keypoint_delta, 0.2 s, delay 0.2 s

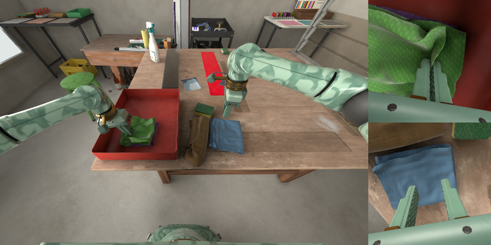R 175 373 376, 0 100 -1, 17 1 99, 34. L -250 466 332, 27 96 1, -96 27 1, 3. Base. Head 0 50. Camera 496, 0 77 64, 100 0 0

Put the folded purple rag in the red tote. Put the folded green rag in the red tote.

R500500500 L498491500495501499486505499 B500500500
